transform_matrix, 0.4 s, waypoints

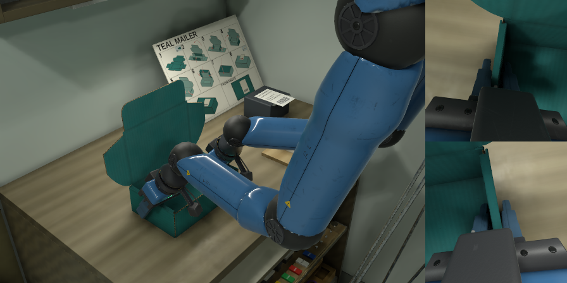R 586 -90 23, 51 -15 -85, -4 -99 15, 21. L 598 146 36, 54 11 -83, -3 -99 -15, 18. Base. Camera -90 706 774, 55 -65 -53, -77 -64 -1
right matrix: 0.862 -0.041 0.506 0.586 0.043 -0.987 -0.153 -0.090 0.506 0.154 -0.849 0.023; gripper: 0.021
left matrix: 0.842 -0.029 0.539 0.598 -0.105 -0.988 0.112 0.146 0.530 -0.151 -0.835 0.036; gripper: 0.018
base: 0.000 0.000 0.000

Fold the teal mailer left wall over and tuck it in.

right matrix: 0.853 -0.051 0.520 0.587 0.047 -0.984 -0.173 -0.092 0.520 0.172 -0.837 0.016; gripper: 0.019
left matrix: 0.844 -0.025 0.536 0.599 -0.112 -0.985 0.130 0.144 0.524 -0.170 -0.834 0.021; gripper: 0.028
